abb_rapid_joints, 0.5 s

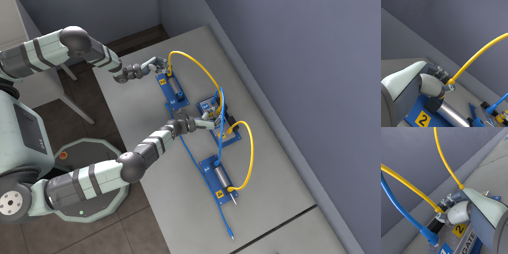R joints 91 8 38 62 4 62 55, 756 -125 84, 89 45 -2, 45 -89 1, 11, tips 13 27 104, 19 51 106, 5 50 105, -9 36 47. L joints 108 -7 -7 96 -20 79 76, 642 130 85, 70 -72 -3, -72 -69 -5, 11, tips 16 -28 105, 20 -52 106, 6 -51 105, -8 -36 47. Torso joints 658. Base. Camera 452 -400 1009, 17 26 -95, 91 -42 5
T_ROB_R: MoveAbsJ [90.8,8.4,37.5,61.6,4.4,61.6,55.0], vmax, fine, tool0;
T_ROB_R: g_MoveTo 11.0;
T_ROB_R: Set_thumb [13.0,27.0,104.4];
T_ROB_R: Set_index [19.3,50.7,105.6];
T_ROB_R: Set_middle [5.0,50.5,105.3];
T_ROB_R: Set_ring [-8.5,35.8,46.8];
T_ROB_L: MoveAbsJ [107.7,-7.3,-7.0,95.8,-20.4,78.6,75.9], vmax, fine, tool0;
T_ROB_L: g_MoveTo 11.0;
T_ROB_L: Set_thumb [16.0,-28.0,104.7];
T_ROB_L: Set_index [20.0,-51.9,105.6];
T_ROB_L: Set_middle [5.8,-51.2,105.3];
T_ROB_L: Set_ring [-8.4,-36.1,46.7];
Set_torso [658.1];
Set_base [0.0,0.0,0.0];

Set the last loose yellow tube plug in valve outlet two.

T_ROB_R: MoveAbsJ [102.5,10.0,28.2,69.8,3.6,46.0,48.3], vmax, fine, tool0;
T_ROB_R: g_MoveTo 25.4;
T_ROB_R: Set_thumb [12.8,19.9,104.2];
T_ROB_R: Set_index [19.3,58.3,105.6];
T_ROB_R: Set_middle [5.0,58.1,105.3];
T_ROB_R: Set_ring [-8.5,34.3,51.3];
T_ROB_L: MoveAbsJ [115.6,-16.4,-19.5,100.5,-27.8,64.7,73.3], vmax, fine, tool0;
T_ROB_L: g_MoveTo 26.8;
T_ROB_L: Set_thumb [13.6,-19.8,104.4];
T_ROB_L: Set_index [19.9,-58.3,105.6];
T_ROB_L: Set_middle [5.8,-58.7,105.4];
T_ROB_L: Set_ring [-8.4,-34.5,51.2];
